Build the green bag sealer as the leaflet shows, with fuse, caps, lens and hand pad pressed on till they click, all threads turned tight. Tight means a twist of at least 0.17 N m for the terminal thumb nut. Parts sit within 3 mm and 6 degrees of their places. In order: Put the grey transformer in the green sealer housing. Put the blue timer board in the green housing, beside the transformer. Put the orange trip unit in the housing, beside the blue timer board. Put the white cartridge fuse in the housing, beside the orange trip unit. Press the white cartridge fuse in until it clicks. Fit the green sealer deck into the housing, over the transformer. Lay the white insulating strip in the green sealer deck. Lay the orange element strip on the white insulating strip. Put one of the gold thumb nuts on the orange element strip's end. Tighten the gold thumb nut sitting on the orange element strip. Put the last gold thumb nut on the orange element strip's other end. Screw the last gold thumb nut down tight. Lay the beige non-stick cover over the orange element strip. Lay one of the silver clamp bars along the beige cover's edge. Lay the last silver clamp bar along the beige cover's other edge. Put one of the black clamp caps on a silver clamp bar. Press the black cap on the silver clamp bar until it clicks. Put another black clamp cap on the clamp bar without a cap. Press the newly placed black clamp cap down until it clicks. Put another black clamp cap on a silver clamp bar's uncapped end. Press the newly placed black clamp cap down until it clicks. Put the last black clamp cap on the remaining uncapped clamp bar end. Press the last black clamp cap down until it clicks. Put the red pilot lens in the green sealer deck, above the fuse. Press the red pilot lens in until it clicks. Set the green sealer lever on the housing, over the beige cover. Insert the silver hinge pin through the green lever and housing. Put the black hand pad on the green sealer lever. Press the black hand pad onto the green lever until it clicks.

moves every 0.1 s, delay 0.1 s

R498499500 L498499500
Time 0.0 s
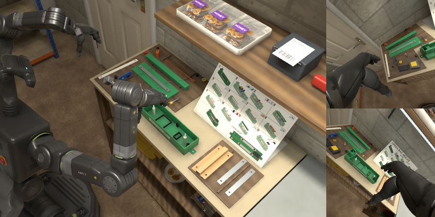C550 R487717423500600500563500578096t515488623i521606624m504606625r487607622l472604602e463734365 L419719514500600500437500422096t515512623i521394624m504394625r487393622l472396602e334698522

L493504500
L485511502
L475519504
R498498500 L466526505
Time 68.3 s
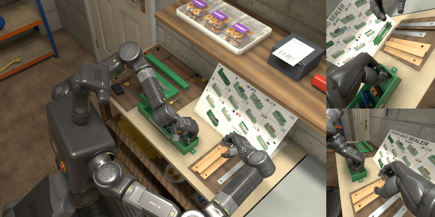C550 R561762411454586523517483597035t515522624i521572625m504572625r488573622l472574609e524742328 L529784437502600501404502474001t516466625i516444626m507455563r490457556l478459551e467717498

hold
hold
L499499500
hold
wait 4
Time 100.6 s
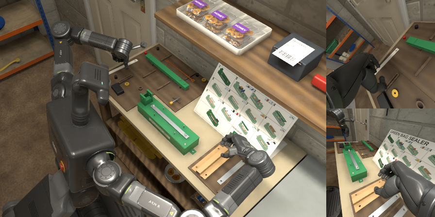C550 R561763411454585523517483597035t515522624i521572625m504572625r488573622l472574609e524743328 L450775548501600500536500407017t517475606i517430608m506456574r490460566l478461559e383725545

L472517540501484501500
L480519528501488501500
L489524516501492500500
L495524507
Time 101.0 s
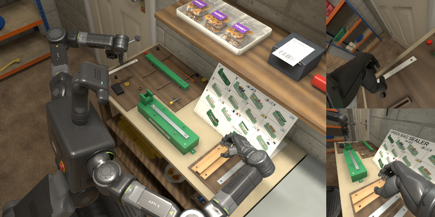C550 R561763411454586523517483597035t515522624i521572625m504572625r488573622l472574609e524743328 L439784564500600500557500418017t517475606i517430608m506456574r490460566l478461559e375733545

L498518502
L499510500
L500505499
L500502499
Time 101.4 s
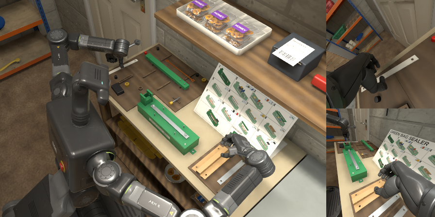C550 R561763411454586523517483597035t515522624i521572625m504572625r488573622l472574609e524743328 L438791566501600501559500419017t517475606i517430608m506456574r490460566l478461559e374736545

hold
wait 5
L500499499
hold
L499499499
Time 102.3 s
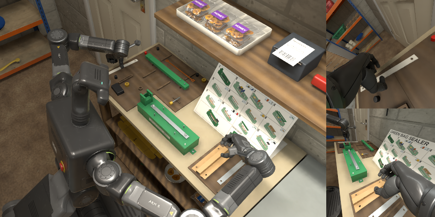C550 R561763411454586523517483597035t515522624i521572625m504572625r488573622l472574609e524743328 L438792565501600501559500419017t517475606i517430608m506456574r490460566l478461559e375736545

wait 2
L500504499
L500513499499499501500e506498501
L500518499e507499502
L499517500500500501500e506500501
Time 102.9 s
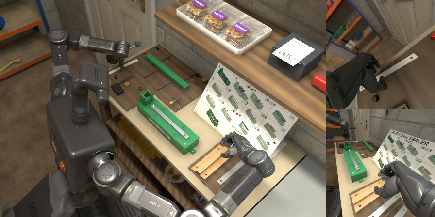C550 R561763411454586523517483597035t515522624i521572625m504572625r488573622l472574609e524743328 L438793565501600501559500419017t517475606i517430608m506456574r490460566l478461559e375736545

L499511500
hold
L499500499
hold
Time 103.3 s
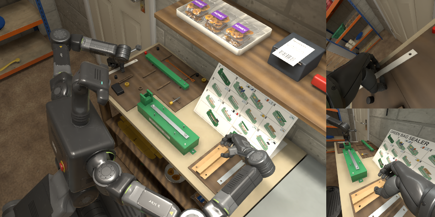C550 R561763411454586523517483597035t515522624i521572625m504572625r488573622l472574609e524743328 L438800565499600500559501419017t517475606i517430608m506456574r490460566l478461559e377736546

hold
hold
L500500500
L500502500
hold
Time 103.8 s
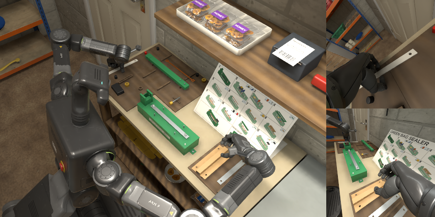C550 R561763411454586523517483597035t515522624i521572625m504572625r488573622l472574609e524743328 L438800565499600501559501419017t517475606i517431607m506456574r490460566l478461559e377736546

L499499500
Li500501501
hold
hold
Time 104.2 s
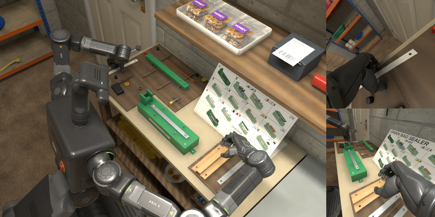C550 R561763411454586523517483597035t515522624i521572625m504572625r488573622l472574609e524743328 L438800565499600501559501419016t517475606i517431608m506456574r490460566l478461559e377736546

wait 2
Lt500498500i500502500
L500500499t501495500i501505500
hold
Li500505500
Lt500498500i500505500
